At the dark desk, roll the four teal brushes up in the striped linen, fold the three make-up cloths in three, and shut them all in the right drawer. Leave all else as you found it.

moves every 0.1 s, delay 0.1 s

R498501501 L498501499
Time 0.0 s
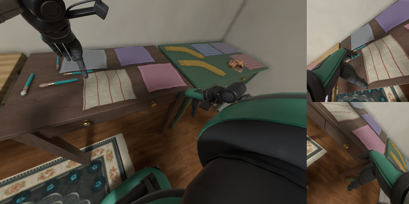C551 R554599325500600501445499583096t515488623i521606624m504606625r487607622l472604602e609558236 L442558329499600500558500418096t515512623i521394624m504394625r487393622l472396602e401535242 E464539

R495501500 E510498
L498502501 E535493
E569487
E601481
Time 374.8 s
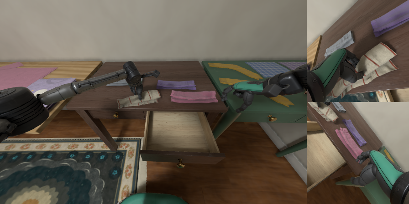C546 R581586324498600500463499593056t515511624i524582625m506582625r490540566l479539559e590478246 L476602362500599489517490402017t515477623i520444624m504446625r487448622l472410609e409549291 E503532

Lt501488498i499508498m500506499r500503500
Lt501487498r500504500
Lt501486497i500509497m500506498
Lm501506497
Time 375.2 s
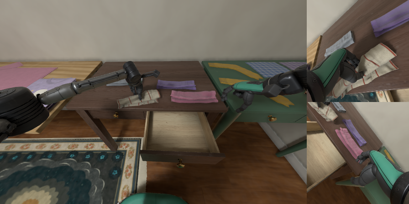C546 R581586324498600500463499593056t515511624i524582625m506582625r490540566l479539559e590478246 L476602362500599489517490402017t515477624i520445625m504447626r487449623l472410609e409549291 E503532

Lm501506497r501503499
Lt500485497
hold
Lm500506498
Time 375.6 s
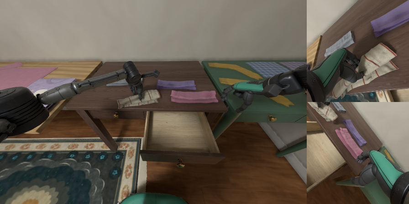C546 R581586324498600500463499593056t515511624i524582625m506582625r490540566l479539559e590478246 L476602362500599489517490402016t516478624i522446625m504448625r487450623l472410609e409549291 E503532

hold
hold
Lt500484497
Li499509497
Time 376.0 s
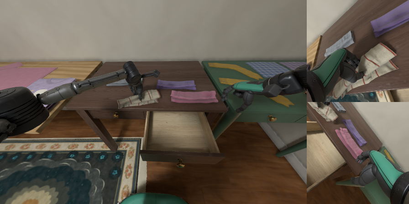C546 R581586324498600500463499593056t515511624i524582625m506582625r490540566l479539559e590478246 L476602362500599489517490402016t516478624i522446625m504449626r487451623l472410609e409549291 E503532

hold
Lm501506497
Lt500483497
hold
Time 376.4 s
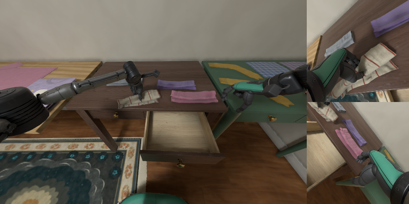C546 R581586324498600500463499593056t515511624i524582625m506582625r490540566l479539559e590478246 L476602362500599489517490402016t516478624i522447625m504449626r487451623l472410609e409549291 E503532

hold
L499503502501500500500i499509497m500507497
L500500501502501500500
L501496501504501500500
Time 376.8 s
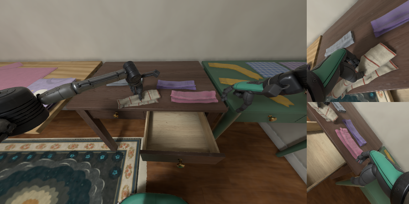C546 R581586324498600500463499593056t515511624i524582625m506582625r490540566l479539559e590478246 L476602362500599490517490402016t516478625i522447626m504449626r487451623l472410609e409548291 E503532

L501492501506501500500t500482496i499510497
L502488501507502499500
L502488500507502499500m501508497e500490502
L502488501506502499500i499511496
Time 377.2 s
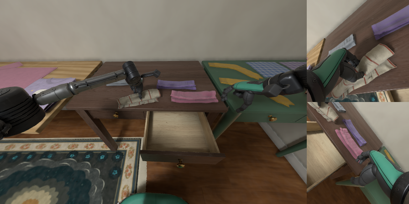C546 R581586324498600500463499593056t515511624i524582625m506582625r490540566l479539559e590478245 L477598361500600497515497401015t516478625i522447626m503449626r487451623l472410609e407548290 E503532

L501490501506501500500
L501493501504501500500t500481496
L501496501503501500500
hold
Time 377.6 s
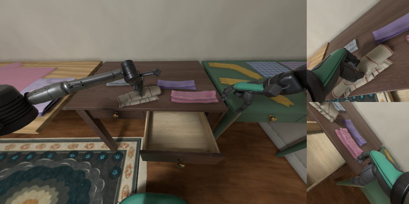C546 R581585324498600500463499593056t515511624i524582625m506582625r490540566l479539559e590478245 L478593361500600506513506401015t516478625i522448626m503450627r487451623l472410609e405546289 E503532

hold
Li498510496
hold
hold
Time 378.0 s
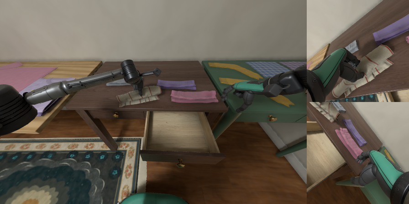C546 R581585324498600500463499593056t515511624i524582625m506582625r490540566l479539559e590478245 L478593362500600507512507401015t516479625i522448626m503450627r487451623l472410609e405546289 E503532

hold
L499501501
L501496501
L502491501500501500500
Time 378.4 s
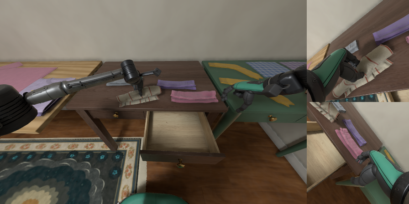C546 R581585324498600500463499593056t515511624i524582625m506582625r490540566l479539559e590478245 L478593361500600507512507401015t516479625i521448626m503450627r487451623l472410609e405546289 E503532

L505485499501502500500
L507483498501503500500
L511485497
L514491496500502500500
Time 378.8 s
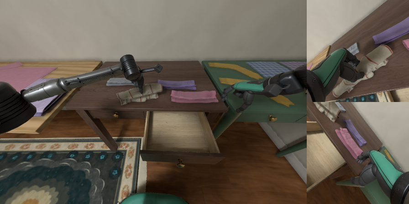C546 R581585324498600500463499593056t515511624i524582625m506582625r490540566l479539559e590478245 L480587361500600508510508401015t516479625i521448626m503450627r487451623l472410609e405544289 E503532

L518495494501502500500
L520497493501503500500e521492510
L523498491e524492511
L524499490500502500500e527493512
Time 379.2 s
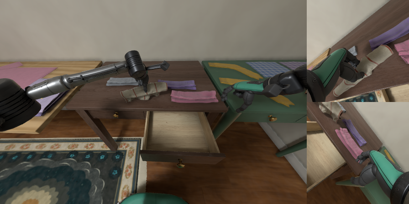C546 R581586324498600500463499593056t515511624i524582625m506582625r490540566l479539559e590478245 L487583358500600510507509401015t516479625i521448626m503450627r487451623l472410609e408543291 E503532

L526500488500502500500
L526500488500503500500
L525500487
L523501487500502500500
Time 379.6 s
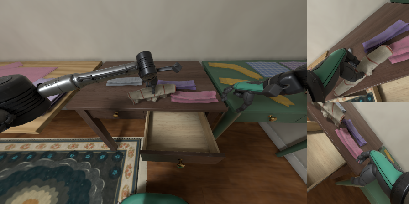C546 R581586324498600500463499593056t515511624i524582625m506582625r490540566l479539559e590478245 L497582353500599510504510401015t516479625i521448626m503450627r487452623l472410609e414542294 E503532

L522501486501502500500
L521502486501502500500
L521503484500502500500e529495507
L521505484500502500500e530495507
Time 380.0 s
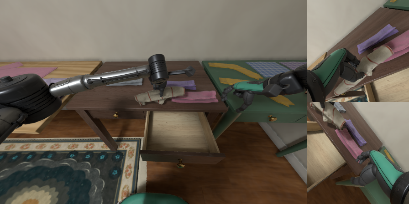C546 R581586324498600500463499593056t515511624i524582625m506582625r490540566l479539559e590478245 L507582347500599511501511401015t516479625i521448626m503450627r488452622l472410609e420543296 E503532

L521505483501502500500e531496506
L520506482501502500500e532499506
L519505482501502500500e531498505
L517507481500502500500
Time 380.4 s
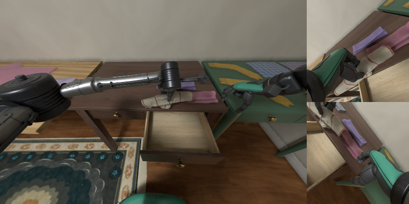C546 R581586324498600500463499593056t515511624i524582625m506582625r490540566l479539559e590478245 L516583340500599513499513401015t516479625i521448626m503450627r488452622l472410609e426543297 E503532

L515507482500502500500t500479495i499511496
L513509482500502500500
L510510482501501500500
L507511482501501500500
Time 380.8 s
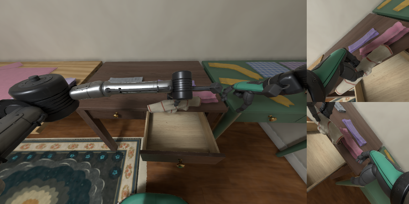C546 R581586324498600500463499593056t515511624i524582625m506582625r490540566l479539559e590478245 L523586332501599513496513401008t516474624i522450626m503452626r488452622l472410609e431544298 E503532

L506515481
L506519481501500500500
L505522482e527505500
L504524484502500500500e526505500
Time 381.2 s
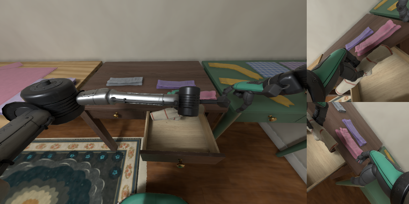C546 R581586324498600500463499593056t515511624i524582625m506582625r490540566l479539559e590478245 L526591324501599515495515401008t516474624i522450626m503452626r488452622l472410609e434547297 E503532

L502524489
L500525493501500499500
L499526497501500499500
L499527499502500500500
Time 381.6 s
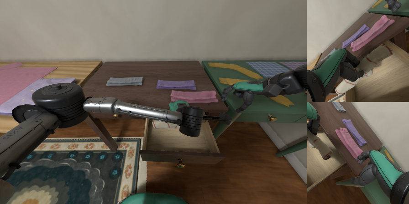C546 R581586324498600500463499593056t515511624i524582625m506582625r490540566l479539559e590478245 L527600319501598517495517402008t516474624i522450626m503452626r488452622l472410609e436551297 E503532

L500525499502500500500
L499523500e521506498
L498518501501500500500
L498514501
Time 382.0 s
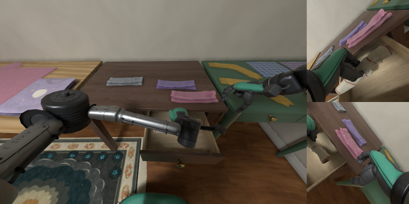C546 R581586324498600500463499593056t515511624i524582625m506582625r490540566l479539559e590478245 L528610318501598520495520402008t516474624i522450626m503452626r488452622l472410609e437555296 E503532

hold
L499504501
hold
hold
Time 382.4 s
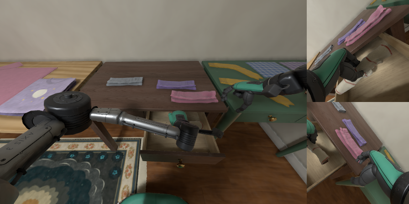C546 R581586324498600500463499593056t515511624i524582625m506582625r490540566l479539559e590478245 L527613318501598520495520402008t516474624i522450626m503452626r488452622l472410609e438556295 E503532

hold
hold
L498501502
hold
